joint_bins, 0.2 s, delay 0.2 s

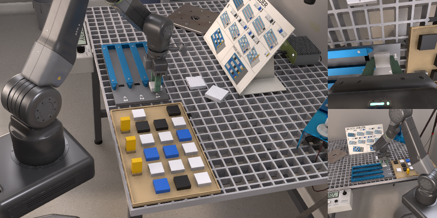R joints -11 41 95 0 44 38, 525 28 901, 0 0 -100, -44 -90 0, 39. Torso joints 482. Camera -274 -863 1771, 53 56 -63, 76 -65 6

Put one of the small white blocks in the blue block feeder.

128 131 128 128 125 128 68 128
